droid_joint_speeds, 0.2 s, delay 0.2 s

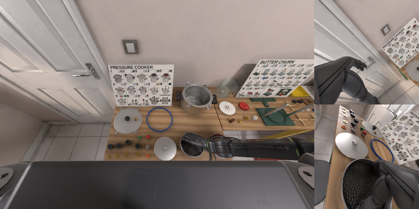R joints 52 73 -121 127 -1 -27 55, 235 -211 35, -10 -4 -99, 63 77 -10, 81, tips 7 -8 101, 17 110 89, 4 109 91, -10 108 89, -26 106 69. L joints 55 131 -30 118 124 -68 4, 303 443 543, 0 0 -100, -100 0 0, 81, tips 13 11 103, 20 -89 104, 5 -90 105, -9 -33 56, -18 -32 51. Torso joints 888. Base. Head 0 58. Camera 120 1 694, 53 0 -85, 0 -100 0

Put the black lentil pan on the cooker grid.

[0.21, 0.11, -0.07, 0.16, 0.26, -0.04, -0.22, 0.00, -0.007, 0.002, 0.001, 0.000, 0.000, 0.000, 0.000, 0.000, 0.000, 0.000, 0.002, -0.008, 0.000, 0.000, 0.000, 0.01, 0.00, -0.01, 0.00, 0.00, 0.00, -0.01, 0.00, 0.000, 0.000, 0.000, 0.000, 0.000, 0.000, 0.000, 0.000, 0.000, 0.000, 0.000, 0.000, 0.000, 0.000, 0.000, 0.000, 0.000, 0.000, 0.00, 0.00, 0.00]
